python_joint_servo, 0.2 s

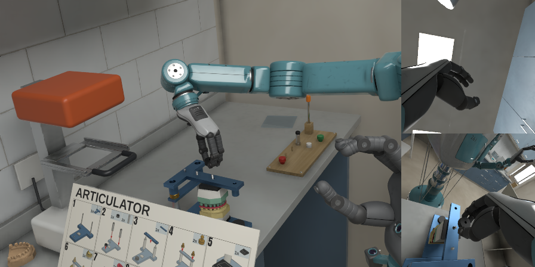R joints 82 43 -59 49 105 -113 -102, 499 -356 1099, 0 0 -100, -43 90 1, 21, tips 15 29 124, 24 65 125, 6 64 125. L joints 0 8 -1 138 6 25 -5, 384 216 1343, 85 -6 52, 53 9 -85, 36, tips 15 -21 124, 24 -72 126, 6 -72 125. Torso joints 386. Base. Camera 548 677 1600, -3 -92 -38, -99 8 -11
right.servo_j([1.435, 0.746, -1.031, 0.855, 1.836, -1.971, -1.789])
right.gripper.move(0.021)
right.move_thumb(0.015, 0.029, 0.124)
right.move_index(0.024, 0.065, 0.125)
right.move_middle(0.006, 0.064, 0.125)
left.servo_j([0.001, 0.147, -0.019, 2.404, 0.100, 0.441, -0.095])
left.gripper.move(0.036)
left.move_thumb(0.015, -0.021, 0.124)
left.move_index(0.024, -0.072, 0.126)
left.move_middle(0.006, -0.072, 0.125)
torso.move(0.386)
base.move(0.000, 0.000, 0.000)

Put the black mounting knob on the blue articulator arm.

right.servo_j([1.438, 0.740, -1.034, 0.849, 1.830, -1.974, -1.790])
right.gripper.move(0.006)
right.move_thumb(0.017, 0.046, 0.119)
right.move_index(0.023, 0.055, 0.122)
right.move_middle(0.006, 0.057, 0.123)
left.move_middle(0.006, -0.073, 0.124)
